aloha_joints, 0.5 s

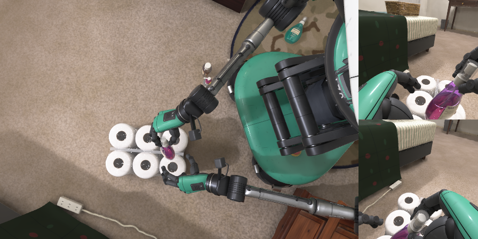R joints 21 13 -32 106 -14 -48 72, 541 -20 401, 18 48 -86, 94 -35 0, 17, tips 15 29 124, 24 61 125, 6 61 125, -10 43 56, -22 42 51. L joints 15 20 -26 96 3 -14 58, 524 60 353, 25 -63 -73, -97 -22 -13, 78, tips 15 0 125, 24 -93 126, 6 -94 125, -10 -41 66, -22 -39 60. Torso joints 6. Camera 506 34 1191, -4 -14 -99, -96 28 0
[0.254, 0.341, -0.446, 1.680, 0.058, -0.239, 1.013, 0.81, 0.015, 0.000, 0.125, 0.024, -0.093, 0.126, 0.006, -0.094, 0.125, -0.010, -0.041, 0.066, -0.022, -0.039, 0.060, 0.368, 0.220, -0.554, 1.855, -0.241, -0.839, 1.250, 0.17, 0.015, 0.029, 0.124, 0.024, 0.061, 0.125, 0.006, 0.061, 0.125, -0.010, 0.043, 0.056, -0.022, 0.042, 0.051, 0.006]

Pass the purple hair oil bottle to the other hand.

[0.411, 0.279, -0.564, 1.504, 0.088, -0.231, 0.982, 0.81, 0.015, -0.001, 0.124, 0.024, -0.093, 0.126, 0.006, -0.094, 0.125, -0.010, -0.041, 0.066, -0.021, -0.039, 0.060, 0.367, 0.221, -0.554, 1.857, -0.240, -0.839, 1.250, 0.02, 0.017, 0.047, 0.118, 0.022, 0.051, 0.121, 0.005, 0.052, 0.121, -0.010, 0.043, 0.055, -0.021, 0.041, 0.051, 0.006]
